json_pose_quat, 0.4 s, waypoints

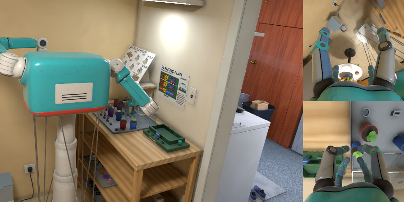R 132 -499 133, 0 -3 -100, 72 -69 2, 31, tips 0 -22 123, 22 0 123, 0 22 123, -22 0 123. L 414 51 365, 0 0 -100, 0 -100 0, 126, tips 0 73 123, 73 0 123, 0 -73 123, -73 0 123. Base. Camera -1435 420 872, 78 -54 -32, -53 -84 12
{"right": {"position": [0.132, -0.499, 0.133], "rotation": [0.011, 0.920, 0.393, -0.007], "gripper": 0.031, "thumb": [0.000, -0.022, 0.123], "index": [0.022, 0.000, 0.123], "middle": [0.000, 0.022, 0.123], "ring": [-0.022, 0.000, 0.123]}, "left": {"position": [0.414, 0.051, 0.365], "rotation": [0.001, 1.000, 0.000, -0.001], "gripper": 0.126, "thumb": [0.000, 0.073, 0.123], "index": [0.073, 0.000, 0.123], "middle": [0.000, -0.073, 0.123], "ring": [-0.073, 0.000, 0.123]}, "base": [0.000, 0.000, 0.000]}

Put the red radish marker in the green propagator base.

{"right": {"position": [0.285, -0.434, 0.132], "rotation": [-0.002, 0.922, 0.388, -0.002], "middle": [0.000, 0.023, 0.124], "ring": [-0.022, 0.000, 0.124]}, "left": {"position": [0.415, 0.051, 0.365], "rotation": [0.001, 1.000, 0.000, -0.002]}}
